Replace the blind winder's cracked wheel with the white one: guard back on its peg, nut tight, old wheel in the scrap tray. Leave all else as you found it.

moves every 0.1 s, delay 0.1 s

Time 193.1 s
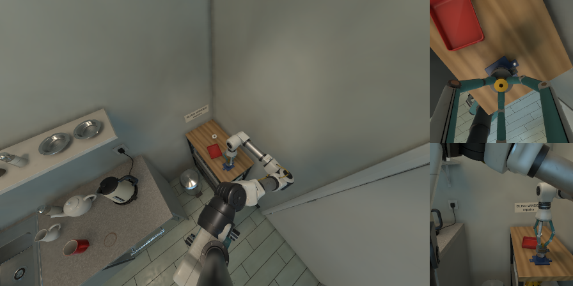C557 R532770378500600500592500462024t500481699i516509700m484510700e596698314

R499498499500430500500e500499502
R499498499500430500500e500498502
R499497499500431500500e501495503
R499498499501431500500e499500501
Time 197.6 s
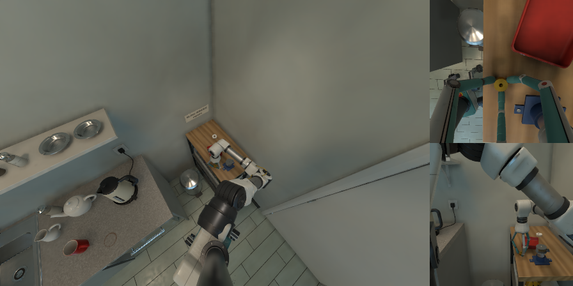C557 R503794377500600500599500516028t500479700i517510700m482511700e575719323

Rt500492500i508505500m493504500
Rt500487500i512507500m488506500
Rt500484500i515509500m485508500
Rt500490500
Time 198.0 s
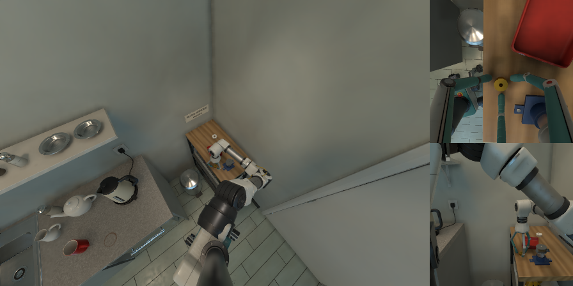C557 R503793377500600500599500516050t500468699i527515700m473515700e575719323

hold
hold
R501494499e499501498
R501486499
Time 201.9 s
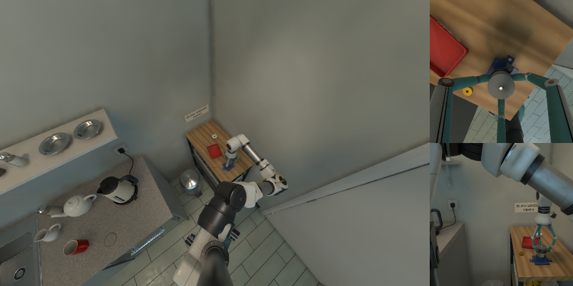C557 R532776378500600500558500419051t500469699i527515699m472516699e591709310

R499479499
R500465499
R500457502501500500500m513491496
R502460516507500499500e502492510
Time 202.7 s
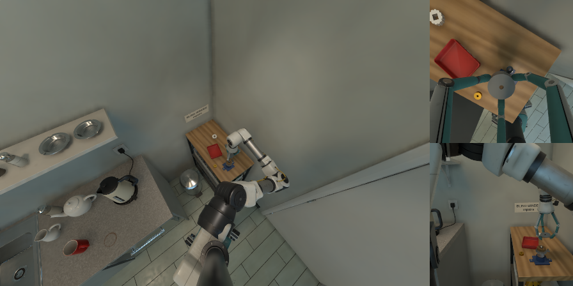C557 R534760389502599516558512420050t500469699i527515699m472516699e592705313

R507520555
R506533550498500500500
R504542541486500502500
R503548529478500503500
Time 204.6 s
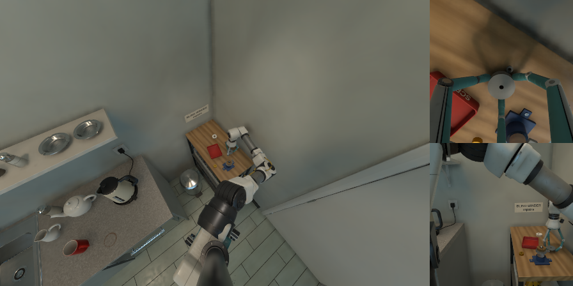C557 R537792411500600500558500419053t500468699i528516699m470517699e579709331

Rt500498500i502501500m498501500
Rt500494500i506503500m495503500
Rm496502500
Ri504503500
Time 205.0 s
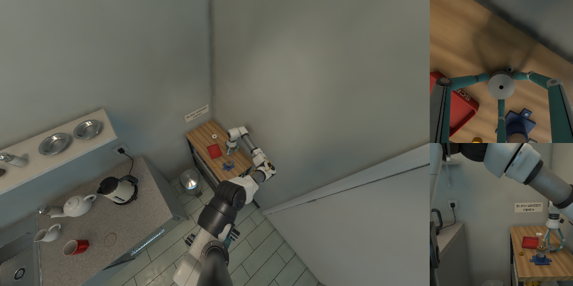C557 R537792411500600500558500419062t500463699i532518699m467519699e579709331

hold
R500497499
R500490499t500499500
R500480499
R500467498501500500500
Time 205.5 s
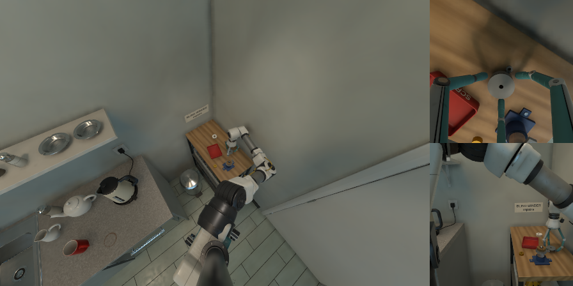C557 R537791411500600500558500419066t500461699i534520699m465520699e579709331

R499457497504500499500e510489498
R499451493511500498500e517492485
R498449488518500497500e522496471
R497448479523500496500e526499459
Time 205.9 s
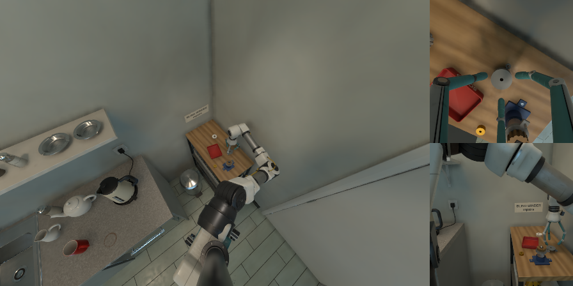C557 R537779410501600507558505419066t500460699i534520699m465520699e583706329

R496449470524500496500
R494456457
R492466447506500499500
R491479444492500501500
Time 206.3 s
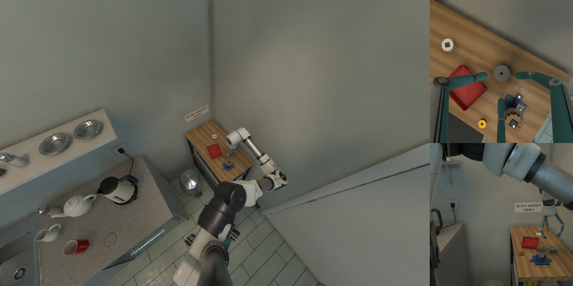C557 R536763403505596529559521422066t500460699i534520699m465520699e591705316

R491491447482500503500
R492505452476500504500
R493516457476500504500
R495528468482500502500
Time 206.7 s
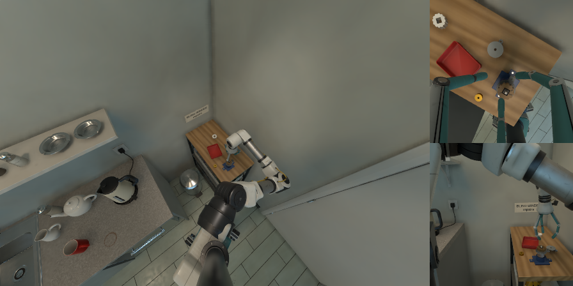C557 R533761385502599513558510419067t500460699i534520699m465520699e593705312

R497535480
R498535491
R499529496
R499518498
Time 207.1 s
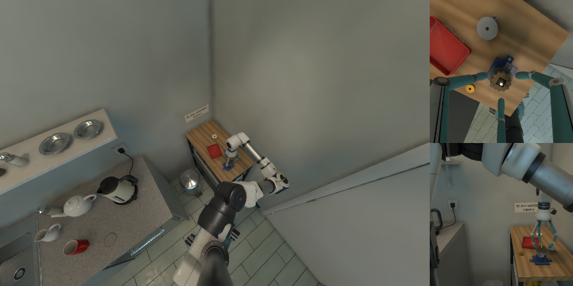C557 R532772378500600501558500419067t500460699i534520699m465520699e592706312

R499509499500500501500
hold
hold
hold
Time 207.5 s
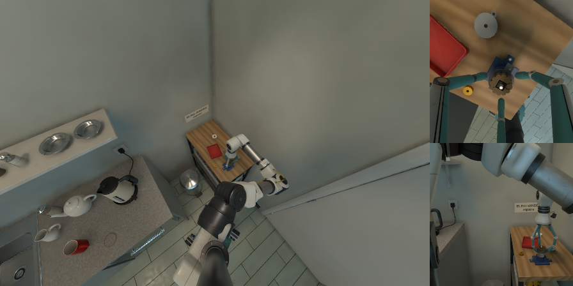C557 R532776378500600500558500419067t500460699i534520699m465520699e591708311

hold
hold
hold
R498499499
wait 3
Rt500502500i498498500m502499500
Rt500504500i496497500m504498500
hold
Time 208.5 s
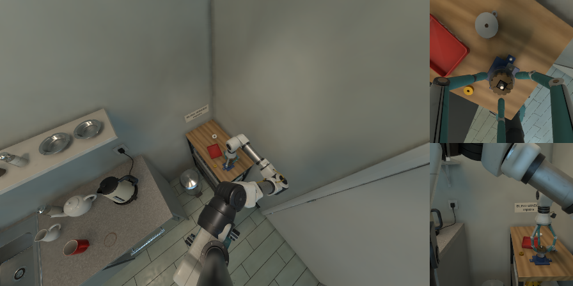C557 R532776378499600500558501419066t500461699i534520699m466520699e591708310

Rt500504500i496498500m504498500
Rt500504500i496498500m504498500
Rt500504500i496498500m504498500
Rt500504500i496498500m504498500
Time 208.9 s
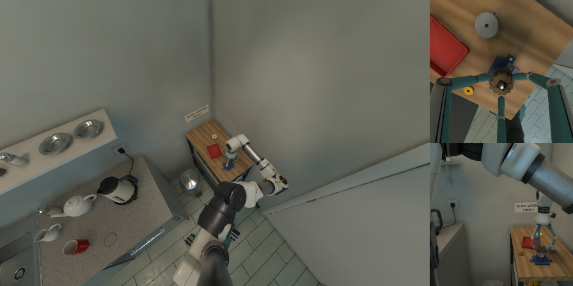C557 R532776378499600501558501419055t500466699i529517700m470517699e591708311

Rt500504500i496498500m504498500
Rt500504500i496498500m504498500
Rt500504500i496497500m504498500
Rt500504500i499500500m504498500
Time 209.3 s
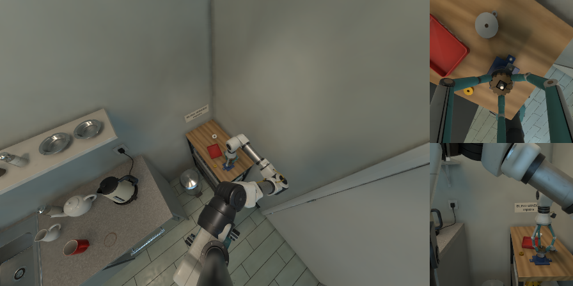C557 R532776378499600501558501419045t500471699i525514700m475514699e591708311

Rt500502500i496498499m503498499
Rt500506499i490494497m508495498
Rt500509497i484491495m513492496
R500497499t500510497m514492496
R499490499e499501502
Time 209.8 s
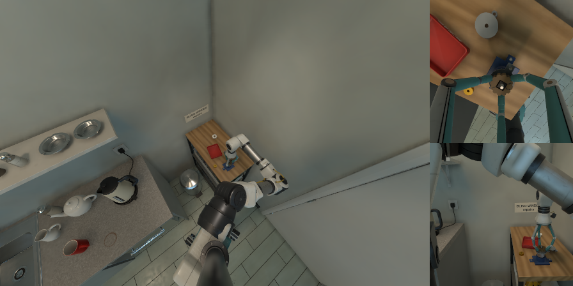C557 R532776378499600501558501419042t500473699i524514699m477514699e591708311

R499481499i486491496e500498504
R499470500e501495507
R497462502501501499500e501492511
R488463513506504499500
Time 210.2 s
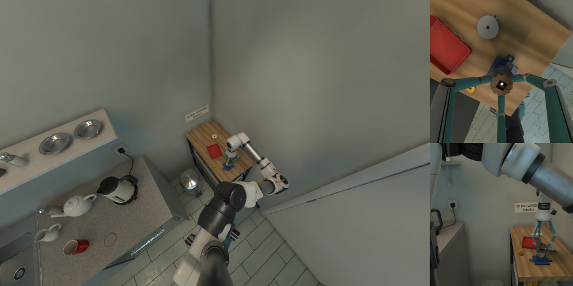C557 R532770378499600501558501419042t500473699i524514699m477514699e592707311

R478469525512509499500
R470479534518516501500
R467487538523522503500
R464493542521528507500
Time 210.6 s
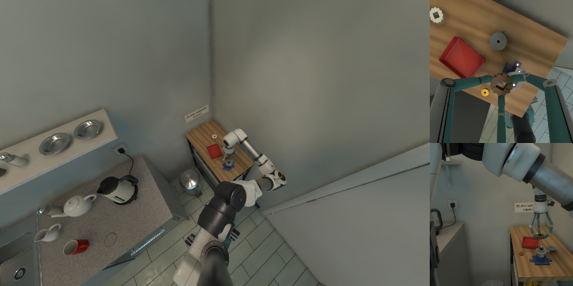C557 R525761387501599514549512414042t500473699i524514699m477514699e590707316

R461497546517533510500
R459502550511535513500e463523528
R459508552507536514500e463516533
R463520548503534514500e463517528
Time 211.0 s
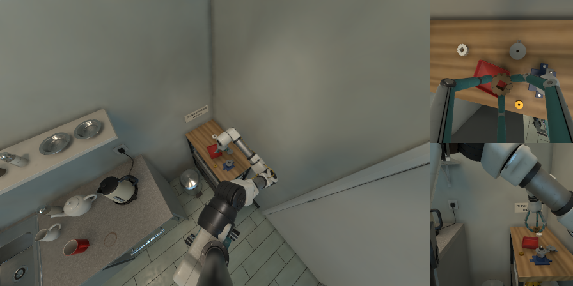C557 R514760403499595531515531406042t500473699i524514699m477514699e581714322

R469530540502530513500
R478538528501523510500
R486540517501516507500
R493536508
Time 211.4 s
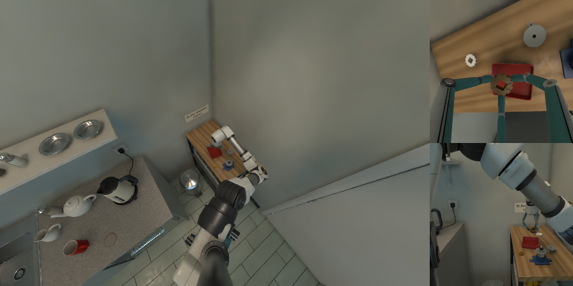C557 R504770415497594533480532407042t500473699i524514699m477514699e570720329

R497529502
R499519499500501501500
hold
R500503499
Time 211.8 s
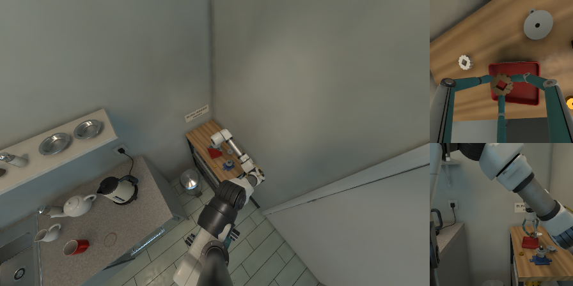C557 R503779417496594533475531408042t500473699i524514699m477514699e566723327

hold
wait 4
R501498498
hold
hold
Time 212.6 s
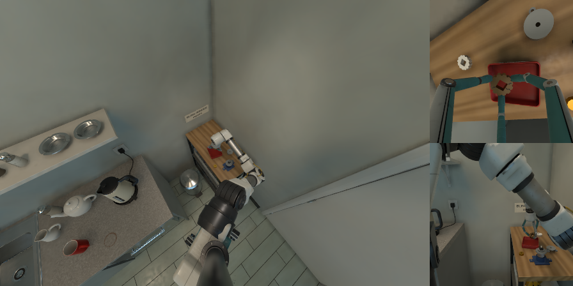C557 R503780417496594533475531408042t500473699i524514699m477514699e566724327

hold
Ri487490496m514493496
hold
hold
R500506499
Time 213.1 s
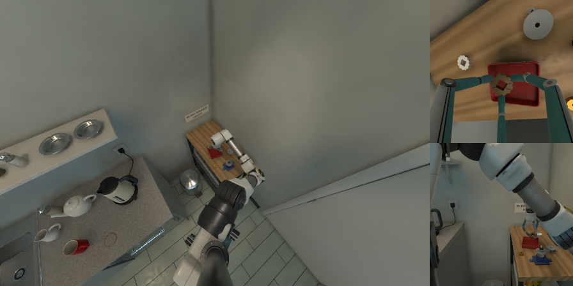C557 R503780417496594533475531408042t500473699i524513699m477514699e566724326

R500514499
R500521499i486492496
R500524499
R500522499
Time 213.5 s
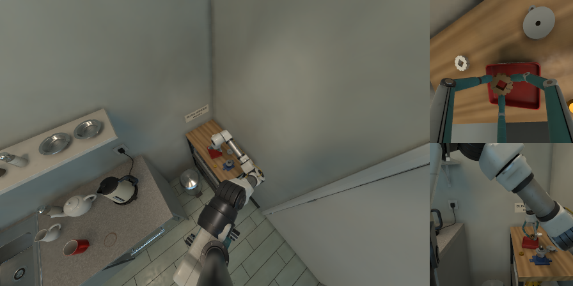C557 R503783417496594533475531408042t500473699i524513699m477514699e566725326

R500518499
R500511499
hold
hold
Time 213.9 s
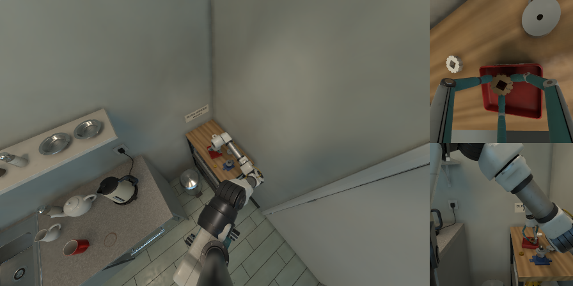C557 R503790417496594533475531408042t500473699i524513699m477514699e565726324

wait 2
Rt500505499i493496498m507496498
Rt500500501i500500501m500500501
Rt500499500i501500500m499500500
Rt500498500i501501500m499501500
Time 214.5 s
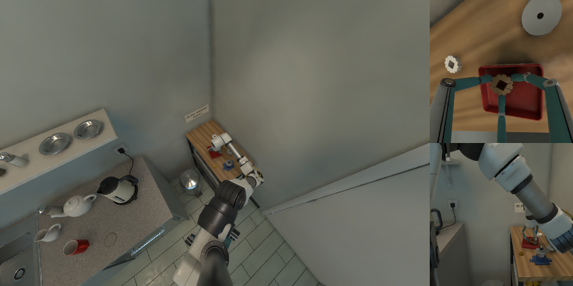C557 R503791417496594533475531408044t500472699i526514700m476515700e565726324

Rt500498499i501501499m498501499
Rt500497500i502501500m498501500
Ri503501500m497502500
Ri502501500m497501500
